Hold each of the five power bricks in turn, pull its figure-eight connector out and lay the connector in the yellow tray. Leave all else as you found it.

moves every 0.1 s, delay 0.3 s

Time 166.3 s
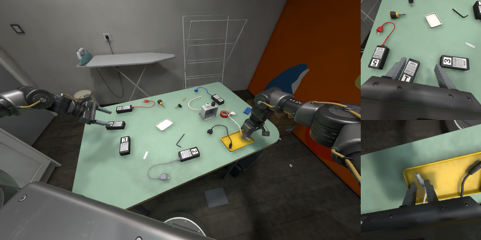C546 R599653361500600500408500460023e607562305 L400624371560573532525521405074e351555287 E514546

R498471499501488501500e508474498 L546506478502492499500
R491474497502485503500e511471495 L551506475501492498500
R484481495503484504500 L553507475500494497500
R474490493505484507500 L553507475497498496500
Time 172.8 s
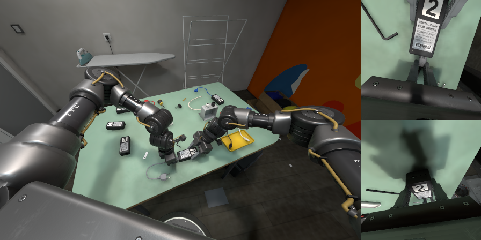C546 R515652332449585484531500405050e596567309 L488653322517598506531500405014e430556345 E514546

hold
hold
hold
R500500499500500500524 L499488498499500499500
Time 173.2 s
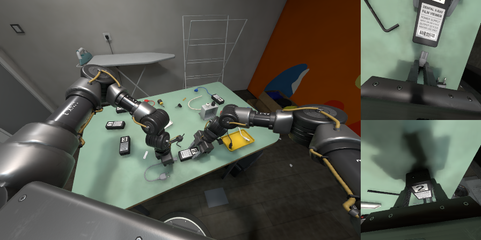C546 R515651332449585484531500405050e596566309 L488653322517598506531500405014e429554345 E514546

L500474497498501496500
R500498500 L500458495497501494500
R500493500 L500447494496501492500
R502480501 L500441493496501491500e467459488
R504468501 L500441492496501491500e465459485
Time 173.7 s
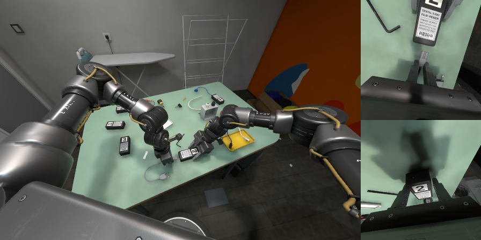C546 R515651332449585483531500405074e596566309 L487643321522598503530496405014e424548344 E514546

R505459501 L500441492496501491500e464464482
R506458501 L500441493496502491500e463467479
R504471501 L500441493495502491500e464470476
R501487501 L501440493495501491500
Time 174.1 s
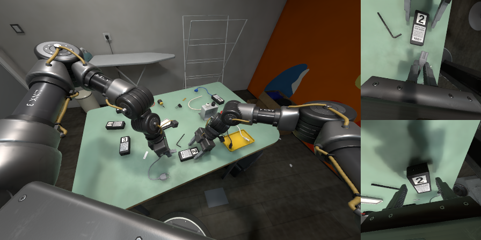C546 R517639333449585484531500405074e599559309 L487619318534594498528488405014e409531338 E514546

R500497500 L501440493495501491500
L500440493496501491500
L500441493496501491500e471484474
L501440493496501491500e474485475
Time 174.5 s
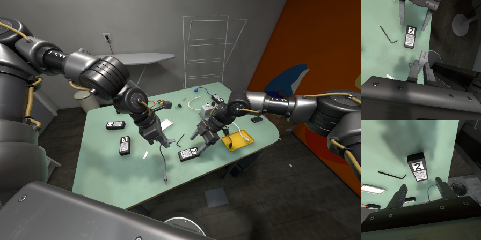C546 R518632333449585484531500405074e601554308 L488597315544589493524480405014e395520327 E514546

L501439494495502491500e478489477
L501440494495502491500e480492479
L500443494496501491500
L500450494497501493500
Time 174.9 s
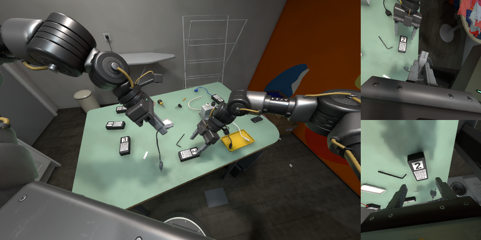C546 R518632333449585483531500405074e601554308 L487573312555582488520472406014e384514317 E514546

L500459495497501494500
L501471496498501495500
L501483498
L501492500499500499500
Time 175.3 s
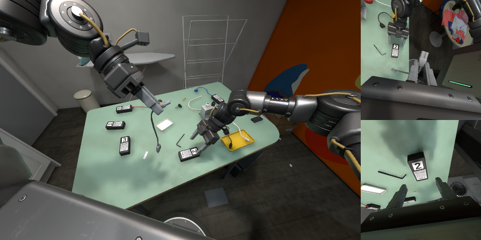C546 R518632333449585483531500405074e601554308 L487548310565574482514465407014e379512311 E514546

hold
L500499500
hold
hold
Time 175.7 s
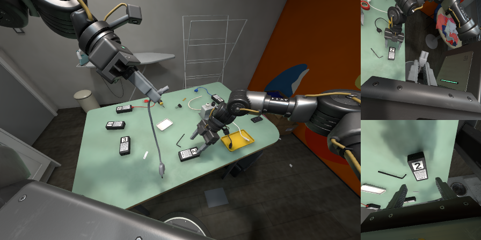C546 R518632333449585483531500405074e601554308 L487543309567572481513463408014e378512310 E514546

hold
hold
hold
B501500495
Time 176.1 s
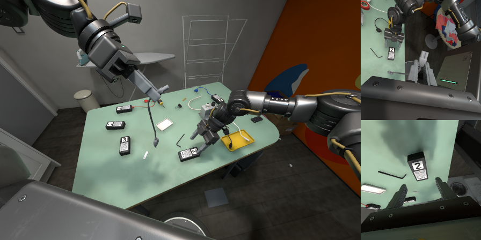C546 R518632333449585483531500405074e601554308 L487543309567572481513463408014e378512310 E514546

B504500486
L501500500 B507500474
B509500463
R503501501 B511499453
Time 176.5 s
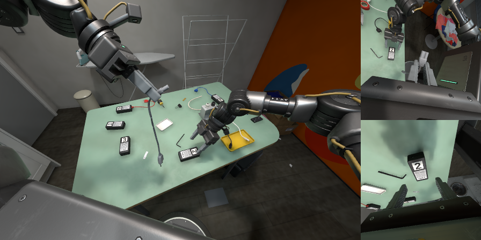C546 R518631333450585484531500405074e602554309 L487543309567572481513464408014e379512310 E514546

L503500500 B514499445
B516499437
R501500500 B517499431
B518499426
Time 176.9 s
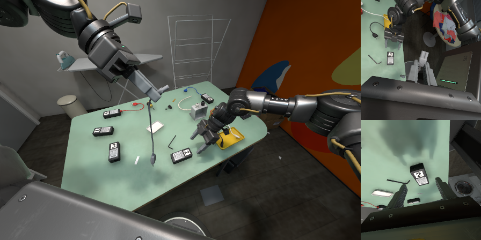C546 R518632333450585483531500405074e604554307 L487543309567572481513463408014e381512313 E514546

L501500500500501500500 B520499422
B520498421
B520498421
B520498423
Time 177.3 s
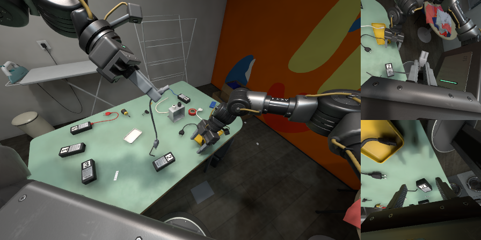C546 R518632333450585483531500405074e605554306 L488543309567572481513463408014e382512315 E514546

B519499426
R500499499 B517499431
B516499437
B514499444
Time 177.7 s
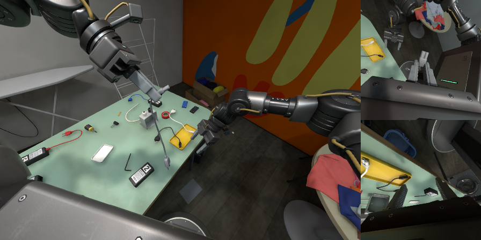C546 R518632333449585483531500405074e604554306 L488543309566572480512463408014e381512314 E514546

B512499453
B509499463
B507499473
R498500499 L498499498500499500500 B504500484
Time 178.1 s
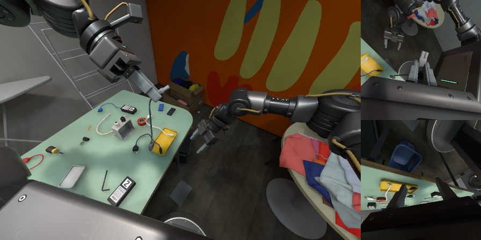C546 R518632333449585483531500405074e603554307 L488543309566572480512463408014e380512312 E514546

hold
R498500500 L498499499
hold
hold
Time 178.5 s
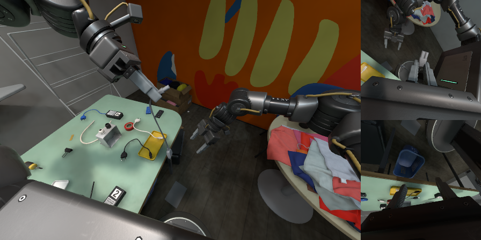C546 R518632333449585483531500405074e601554308 L488543309566572480513463408014e378512310 E514546

hold
hold
hold
L494503510504500500500
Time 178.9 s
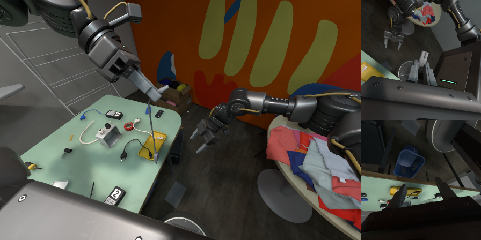C546 R518632333449585483531500405074e601554308 L487543309566572481513463408014e378512310 E514546

L488507523508499500500
L481512538513499501500
L477516549517499502500
L474517554519499503500
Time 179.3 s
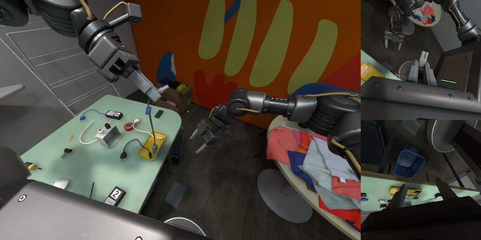C546 R518632333449585484531500405074e601554308 L485544314567573485513468406014e377513309 E514546

L473516554519499504500e492505495
L473516554519499504500e493505495
L473516554519499504500e494507497
L473516555519498505500
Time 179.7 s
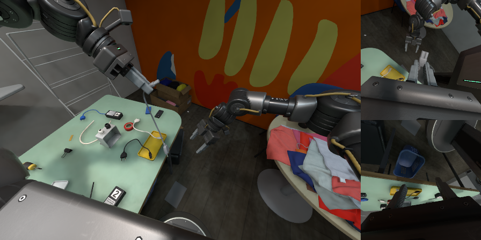C546 R518632333449585483531500405074e601554308 L475551335564577504515493401014e373516307 E514546

L473516555519498506500
L473516554519499506500
L472516554519499507500
L472515554518498507500
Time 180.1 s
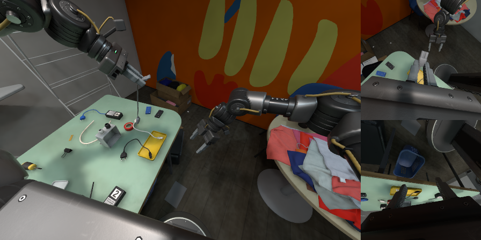C546 R518632333449585484531500405074e601554308 L463558357559577525516519403014e371519307 E514546

L473515553517498508500e499508504
L475517549516499509500e500507504
L478518543515500509500e501508505
L482522534511501509500
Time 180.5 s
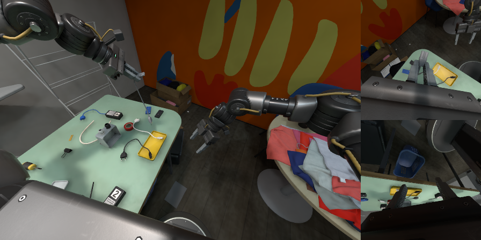C546 R518632333449585484531500405074e601554308 L453564376552575542514541410014e370524309 E514546

L486525524508502510500
L492529513505503510500
L497532503501505510500
L502536492497506511500
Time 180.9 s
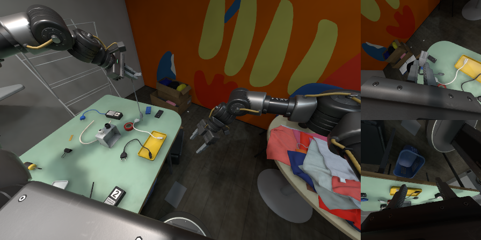C546 R518632333449585483531500405074e601554308 L443574394541573555505559419014e372527311 E514546

L506539483494507511500
L510543473491509510500e511501511
L513545467489510510500e514500513
L514547463487511510500e516502515
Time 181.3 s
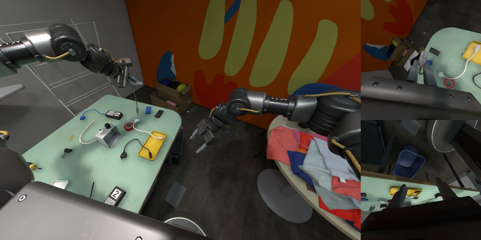C546 R518632333449585483531500405074e601554308 L443589392534580550489556418014e375530315 E514546

L515547462487511510500e519504517
L516546461486511509500
L516546461486511508500
L515545462486511507500
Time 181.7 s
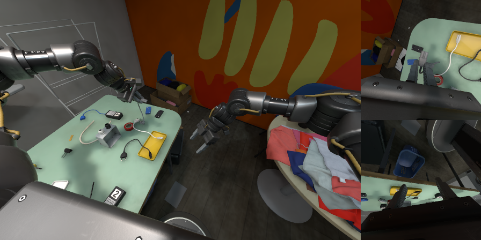C546 R518632333449585483531500405074e601554308 L449608377528591531469539413014e381531322 E514546

L514545462486511507500
L514544462486511507500
L513541465487511506500
L510530474490508504500e522512513
